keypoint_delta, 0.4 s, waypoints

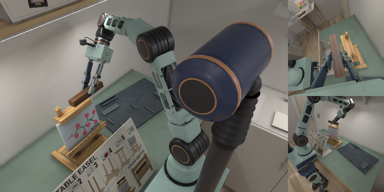R -207 618 750, -26 71 -65, -81 21 55, 31. Base. Camera 1003, 2 66 75, 100 -4 0

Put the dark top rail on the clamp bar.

R466506501476506517526493483 B500500500
